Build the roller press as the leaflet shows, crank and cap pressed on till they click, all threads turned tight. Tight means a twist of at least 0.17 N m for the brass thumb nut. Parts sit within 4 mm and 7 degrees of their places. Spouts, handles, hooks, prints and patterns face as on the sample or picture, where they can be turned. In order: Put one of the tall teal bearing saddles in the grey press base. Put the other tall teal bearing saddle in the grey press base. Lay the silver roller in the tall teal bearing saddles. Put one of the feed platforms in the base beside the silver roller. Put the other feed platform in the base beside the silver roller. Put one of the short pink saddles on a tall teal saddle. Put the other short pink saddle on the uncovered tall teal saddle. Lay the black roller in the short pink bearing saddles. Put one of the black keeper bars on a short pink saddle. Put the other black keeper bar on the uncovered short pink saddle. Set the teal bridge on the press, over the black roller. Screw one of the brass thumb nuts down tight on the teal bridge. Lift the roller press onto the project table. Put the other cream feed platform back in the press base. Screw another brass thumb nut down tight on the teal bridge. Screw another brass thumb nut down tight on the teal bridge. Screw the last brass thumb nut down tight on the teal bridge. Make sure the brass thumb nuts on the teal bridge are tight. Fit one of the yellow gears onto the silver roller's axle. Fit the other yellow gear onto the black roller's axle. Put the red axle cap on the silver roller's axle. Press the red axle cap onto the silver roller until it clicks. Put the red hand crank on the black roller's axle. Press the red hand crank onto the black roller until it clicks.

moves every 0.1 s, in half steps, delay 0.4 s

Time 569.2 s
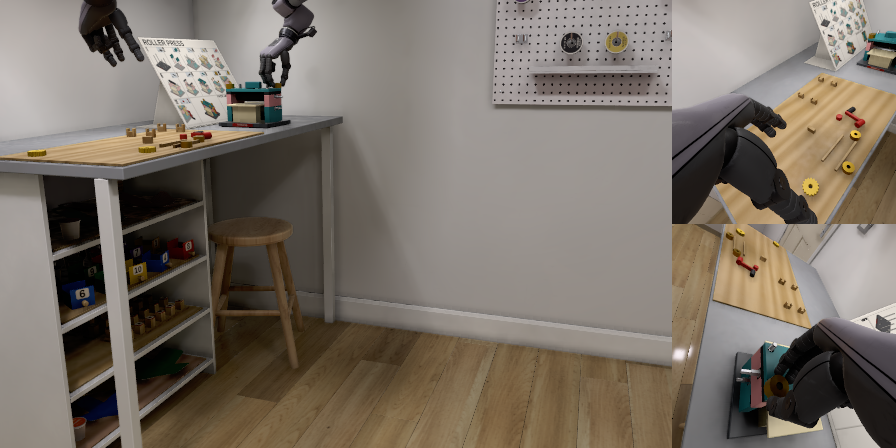C514 R452513770500600500421500438023t515527624i522565625m505564625r489540566l473538560e498431721 L392494598534590526566497425096t515510624i526396625m505396626r489460566l473462559e451421521

R502500501500520500500t502522494i499489497m500492496r500500497
R502502501500530500500t502522493i499489497m500491497l500500497
R501502498500532500500t503524492i499487496m500489496r500500497
R501500498499532502500t504528489i499485495m500488495r500500497l500500498
R501500498499532502500t505532487i499483494m500486493l500500498
R501500498500534500500t506535484i498481493m500484492r500500497l500500498
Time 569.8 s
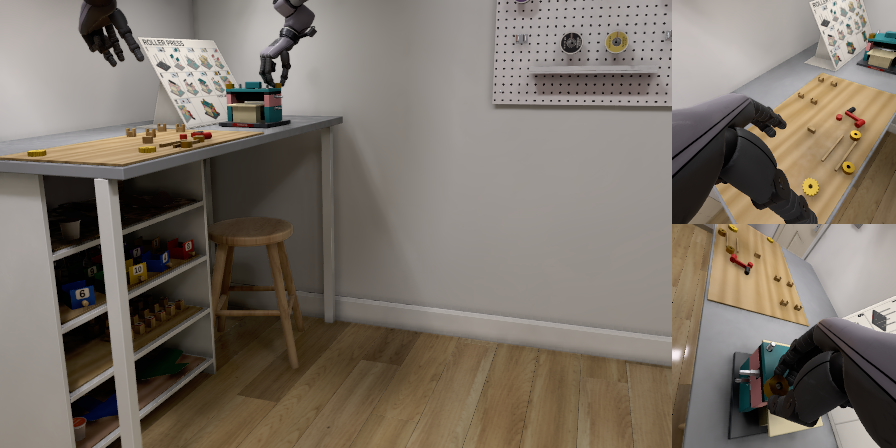C514 R452513770500600500417500444019t514529624i522564625m505561624r489540564l473538558e500431720 L392494598534590526566497425096t515510624i526396625m505396626r489460566l473462559e451421521

R501500498500534500500t507538482i498479492m500483491l500501498
R499500497500532500500r500501497l500501498
R499500497500532500500t508538482m500482491l500501498
R499500497500532500500l500501498
R498502499500534500500t509538481r500501499
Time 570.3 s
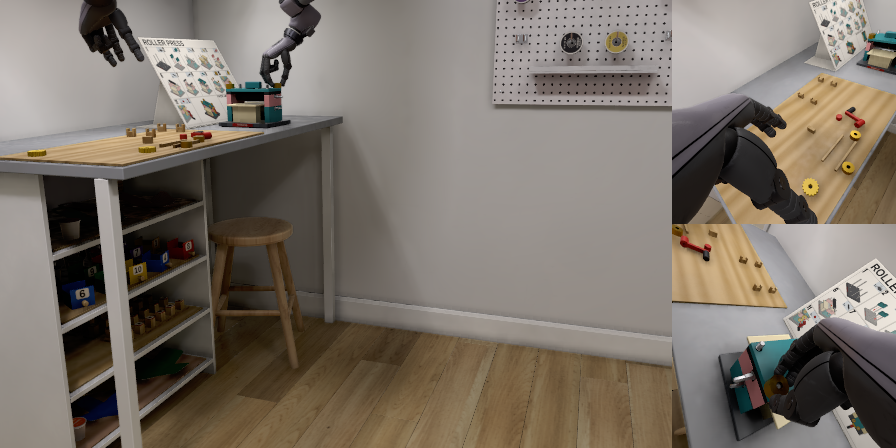C514 R452513770500600500404500471017t513530624i522564625m505561625r489540560l473538555e510429717 L392494598534590526566497425096t515510624i526396625m505396626r489460566l473462559e451421521

R498502499500534500500
R499500497500532500500
R499500497500532500500i498479491m500483491r500501499l500501499
R499502497500534500500
R496502498501534498500
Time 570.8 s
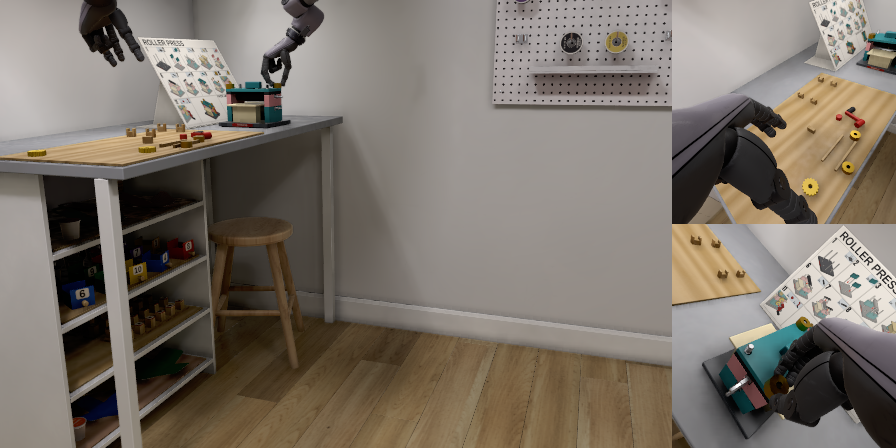C514 R452513770500600500400500501017t513530624i522563625m505560625r488541557l472539552e517428713 L392494598534590526566496425096t515510624i526396625m505396626r489460566l473462559e451421521

R496500498501532498500
R496500498500532500500
R498500499500534500500
R496500498500534500500
R496500498500532500500
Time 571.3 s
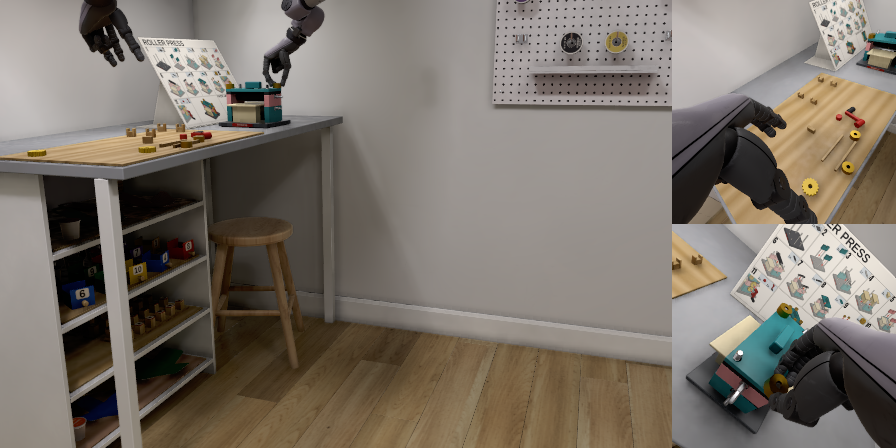C514 R452513770500600500405500531017t514530624i522564625m505560625r488543555l472540551e521429707 L392494598534590526566496425096t515510624i526396625m505396626r489460566l473462559e451421521

R496500498500532500500
R496500498500532500500
R496500500500534500500
R496500500500534500500
R496500500500534500500
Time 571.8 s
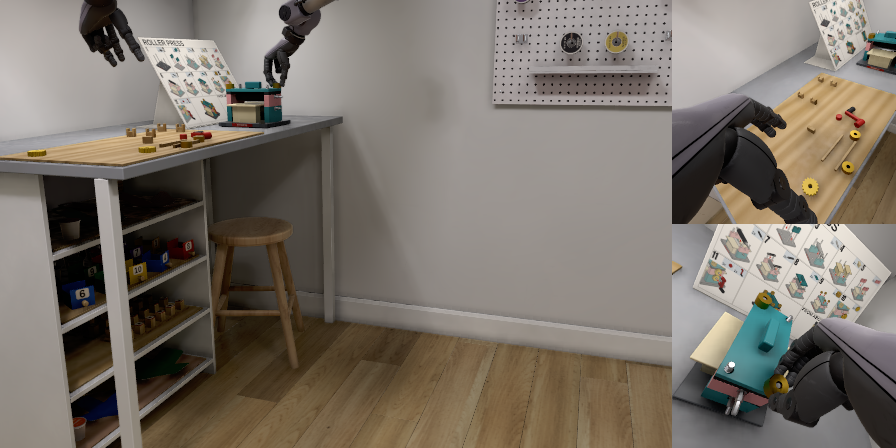C514 R452513770500600500419500558017t514530624i522564625m505560624r488543555l472540551e522433700 L392494598534590526566496425096t515510624i526396625m505396626r489460566l473462559e451421521

R496500500500534500500
R496500500500534500500
R496500500500532500500
R496500500500532500500
R495500502500534500500
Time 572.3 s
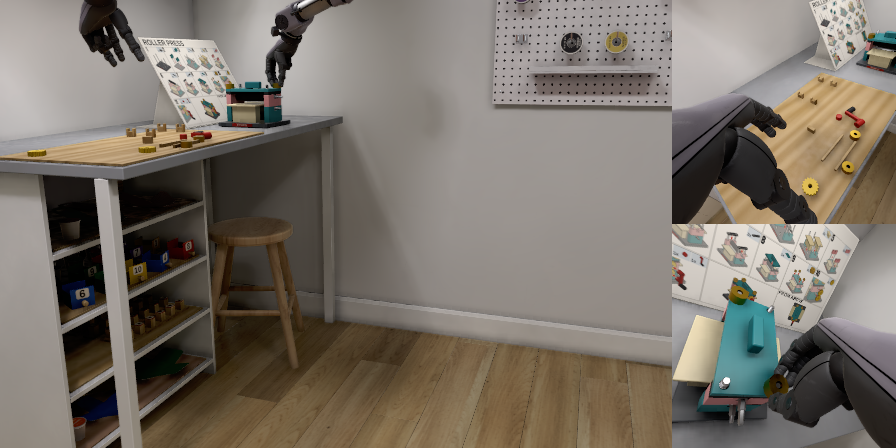C514 R453513770500600500440500580017t514530624i522564625m505560624r488543555l472540551e519437694 L392494598534590526566496425096t515510624i526396625m505396626r489460566l473462559e451421521

R495500502500534500500
R495500502500534500500
R497500501500534500500t508538481m500484492
R497500501500532500500
R496500503501532498500
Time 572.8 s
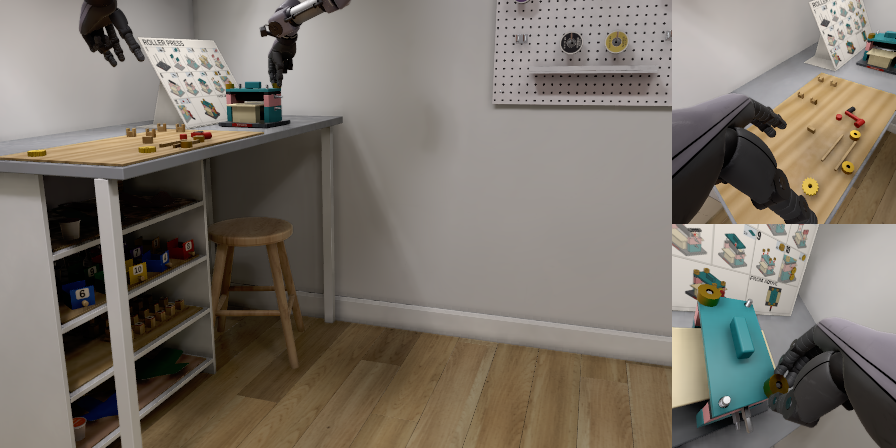C514 R453513769500600500467500594017t514530624i522563625m505560624r488543555l472540551e515441689 L392494598534590526566496425096t515510624i526396625m505396626r489460566l473462559e451421521

R495500502500534500500
R495500502500534500500
R496500503500532500500
R496500503500534500500
R496500503500534500500
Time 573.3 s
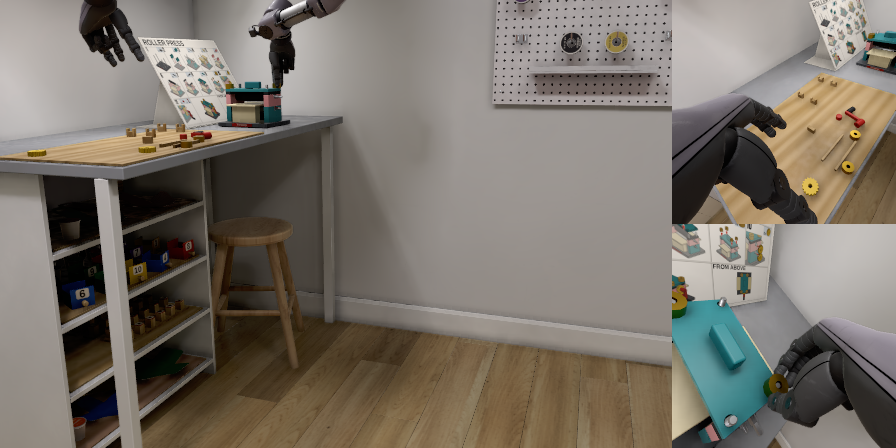C514 R453513769500600500496500600017t515530624i522564625m505560624r488543555l472540551e508445686 L392494598534591526566496425096t515510624i526396625m505396626r489460566l473462559e451421521

R496500503500534500500
R496500503500534500500
R496500503498532499500
R496500503498532499500
R499500502500534500500
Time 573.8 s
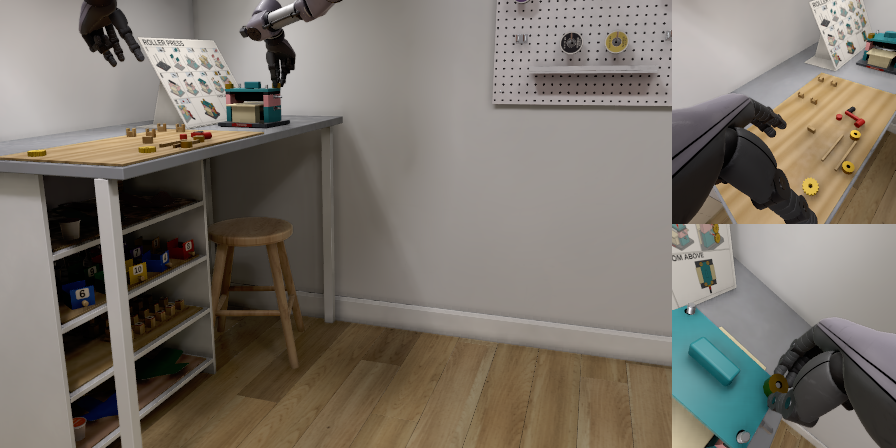C514 R452513769500600500527500596017t515530624i522564625m505560624r488543555l472540551e500448686 L392494598534591526566496425096t515510624i526396625m505396626r489460566l473462559e451421521

R499500502500534500500
R498500504501526498500
hold
R499498502500504500500
hold
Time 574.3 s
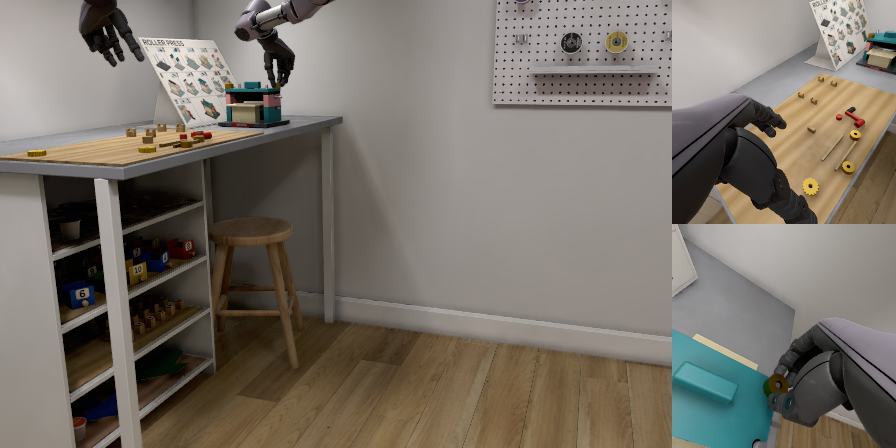C514 R452513769500600500555500584017t516530624i522564625m505560624r488543555l472540551e492450687 L392494598534591526566497425096t515510624i526396625m505396626r489460566l473462559e451421521

hold
R498498504500512500500
R498498504498526499500
R498498504498532499500i498477491m500486493
R498498504500534500500
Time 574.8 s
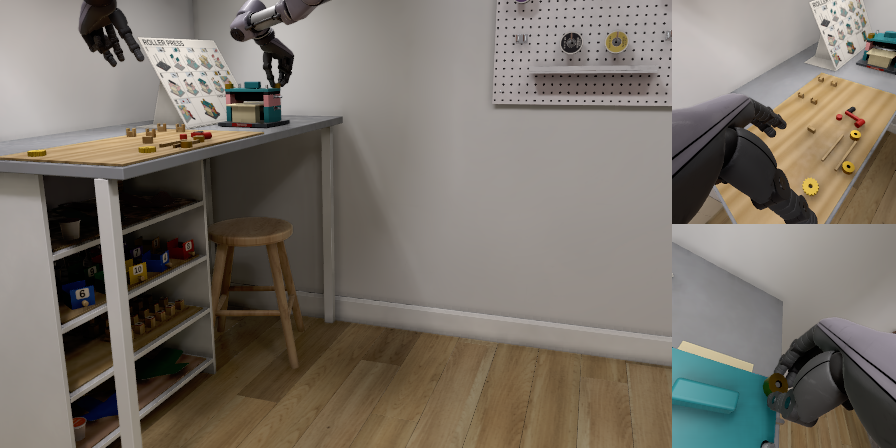C514 R452513769500600500564500577016t516530624i522564625m505560624r488543555l472540551e488450688 L392494598534590526566496425096t515510624i526396625m505396626r489460566l473462559e451421521

R498498504500534500500
R500498504500532500500
R500498504500532500500
R501498503500532500500
R501498503500534500500
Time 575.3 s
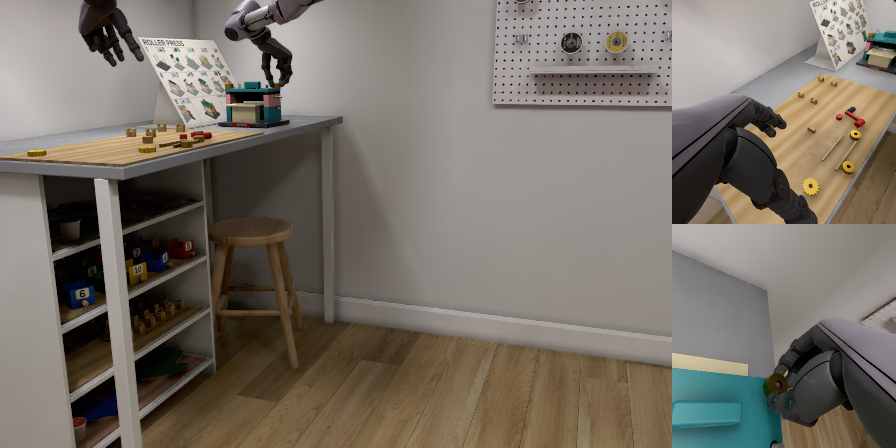C514 R452513769500600499579500561017t516530624i522564625m505560624r488543555l472540551e482450691 L392494598534591526566497425096t515510624i526396625m505396626r489460566l473462559e451421521

R501498503500534500500
R501498503500534500500t505538482
R501498503500532500500
R501498503500532500500
R502498501500532500500
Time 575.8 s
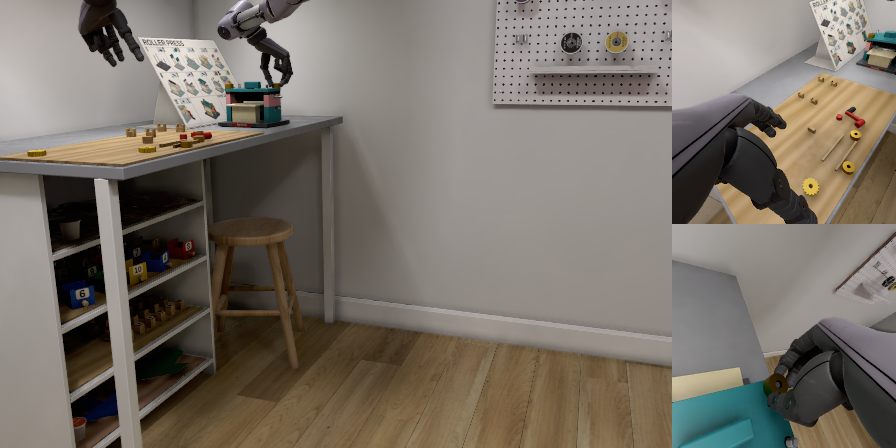C514 R452513770500600499593500536016t516530624i522564625m505560625r488543555l472540551e475448696 L392494598534591526566497425096t515510624i526396625m505396626r489460566l473462559e451421521

R502498501500534500500
R502498501500534500500
R502498501500532500500
R502498501500530500500
R502498501500518500500
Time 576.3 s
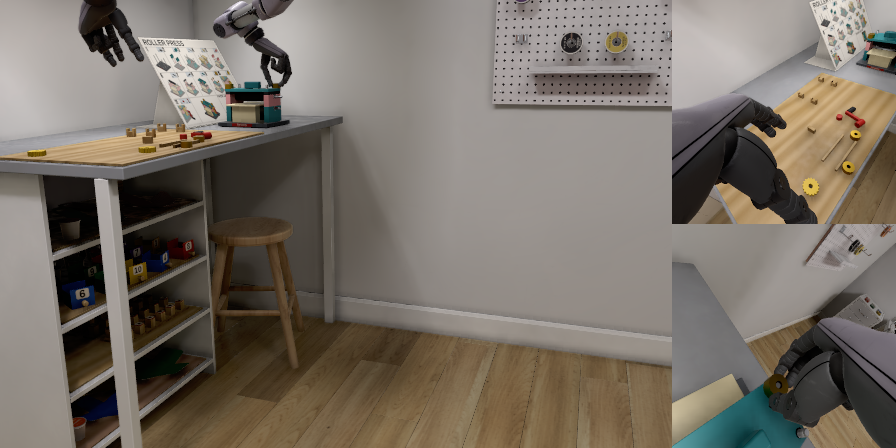C514 R452513770500600500600500506016t514530624i522564625m505560625r488543555l472540551e469445701 L391494598534591526566497425096t515510624i526396625m505396626r489460566l473462559e451421521

R502498501498508499500t510538481
hold
hold
Rt507530489i499483494m500489495
Rt502511497i500494498m500496498
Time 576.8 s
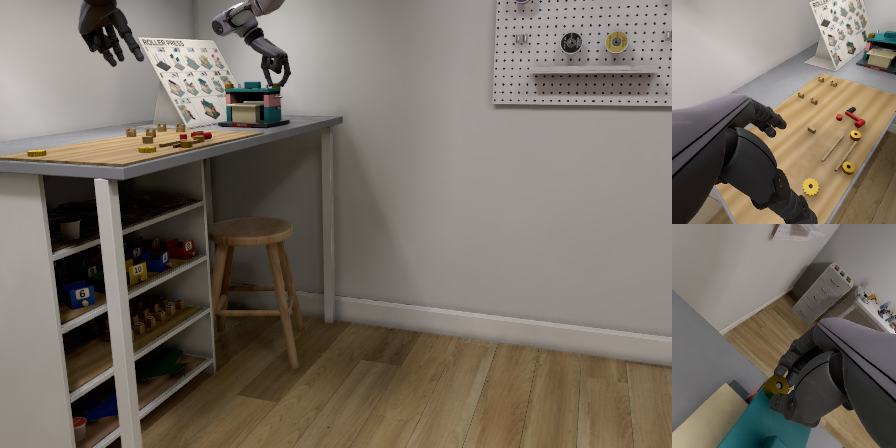C514 R452513770500600500598500481016t512530624i522563625m505560625r488543555l472540551e465442706 L391494598534591526566497425096t515510624i526396625m505396626r489460566l473462559e451421521

Rt499500500i500501500m500501500
Rt500500499
Rt500500499i500501500m500501500
R502500501i500501500m500501500
Rt501499500i500503500m500503500
Rt501495500i501506500m500509500r500499503l500499502
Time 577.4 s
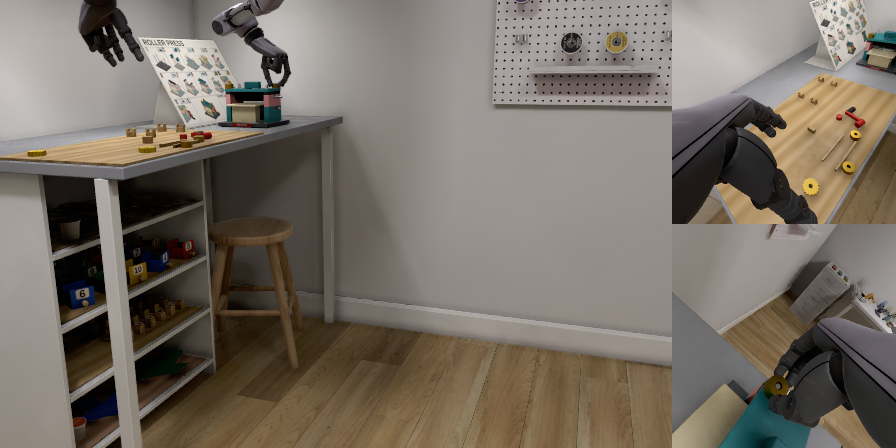C514 R452513770500600499598500480019t513528624i522564625m505560625r488543555l472540551e464442707 L391494598534591526566497425096t515510624i526396625m505396626r489460566l473462559e451421521

Rt502492500i501509500m500511500r500498506l501498505
Rt502493500i501506500r500497507l501498506
Rt501498500r500499506l500498505
Ri500499500r500500504l500499504
Ri500499500r500500503
